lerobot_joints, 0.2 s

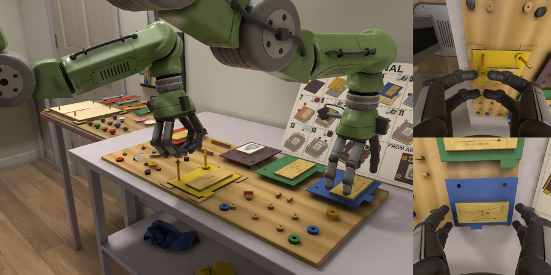R joints 8 19 31 37 147 105 138, 587 -265 859, 0 0 -100, 100 1 0, 120, tips 18 -68 147, 18 68 147, -18 68 147, -18 -68 147. L joints -20 -21 30 96 56 -125 -112, 371 34 886, 0 -23 -97, 100 1 0, 14, tips 18 15 130, 18 -15 130, -18 -11 129, -18 10 129. Torso joints 815. Base. Camera -100 -529 1183, 66 68 -33, 71 -70 -2
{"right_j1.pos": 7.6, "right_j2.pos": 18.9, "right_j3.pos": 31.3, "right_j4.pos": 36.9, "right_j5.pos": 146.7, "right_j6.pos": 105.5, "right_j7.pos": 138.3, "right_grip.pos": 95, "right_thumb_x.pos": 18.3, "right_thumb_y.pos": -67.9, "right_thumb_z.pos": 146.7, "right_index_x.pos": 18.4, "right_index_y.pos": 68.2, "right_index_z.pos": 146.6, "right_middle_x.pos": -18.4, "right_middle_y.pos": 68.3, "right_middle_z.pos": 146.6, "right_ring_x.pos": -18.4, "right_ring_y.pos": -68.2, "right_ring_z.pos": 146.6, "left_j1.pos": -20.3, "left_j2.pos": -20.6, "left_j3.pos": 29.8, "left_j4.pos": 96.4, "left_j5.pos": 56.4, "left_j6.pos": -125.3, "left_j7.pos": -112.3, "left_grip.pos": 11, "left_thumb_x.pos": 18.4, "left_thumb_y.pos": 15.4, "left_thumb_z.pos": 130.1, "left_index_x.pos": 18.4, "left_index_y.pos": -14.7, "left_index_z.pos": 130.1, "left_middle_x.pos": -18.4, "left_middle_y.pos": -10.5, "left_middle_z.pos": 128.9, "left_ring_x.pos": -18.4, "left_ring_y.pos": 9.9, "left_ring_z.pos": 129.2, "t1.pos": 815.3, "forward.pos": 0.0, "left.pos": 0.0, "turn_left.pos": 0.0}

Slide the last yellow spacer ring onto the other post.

{"right_j1.pos": 7.6, "right_j2.pos": 20.2, "right_j3.pos": 28.9, "right_j4.pos": 36.2, "right_j5.pos": 147.9, "right_j6.pos": 102.8, "right_j7.pos": 139.6, "right_grip.pos": 95, "right_thumb_x.pos": 18.3, "right_thumb_y.pos": -67.6, "right_thumb_z.pos": 146.6, "right_index_x.pos": 18.4, "right_index_y.pos": 67.6, "right_index_z.pos": 146.4, "right_middle_x.pos": -18.4, "right_middle_y.pos": 67.3, "right_middle_z.pos": 146.5, "right_ring_x.pos": -18.4, "right_ring_y.pos": -67.2, "right_ring_z.pos": 146.5, "left_j1.pos": -20.1, "left_j2.pos": -20.4, "left_j3.pos": 29.0, "left_j4.pos": 96.1, "left_j5.pos": 55.4, "left_j6.pos": -124.0, "left_j7.pos": -113.4, "left_grip.pos": 0, "left_thumb_x.pos": 18.4, "left_thumb_y.pos": 13.8, "left_thumb_z.pos": 128.9, "left_index_x.pos": 18.4, "left_index_y.pos": -12.6, "left_index_z.pos": 128.6, "left_middle_x.pos": -18.4, "left_middle_y.pos": -10.4, "left_middle_z.pos": 129.0, "left_ring_x.pos": -18.4, "left_ring_y.pos": 9.8, "left_ring_z.pos": 129.2, "t1.pos": 815.2, "forward.pos": 0.0, "left.pos": 0.0, "turn_left.pos": 0.0}
